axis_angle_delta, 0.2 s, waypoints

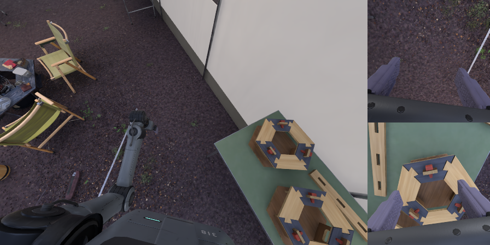R 27 -812 1102, 1 2 -100, -89 46 0, 94. L 410 284 876, 0 0 -100, 0 100 0, 94. Base. Camera 214 11 1656, 35 7 -93, 19 -98 0

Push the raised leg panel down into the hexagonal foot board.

right position: -0.1 -0.1 1.0; rotation: 1.00 0.07 0.02 0.3
left position: 0.0 0.0 0.0
base: 0.0 0.0 0.0
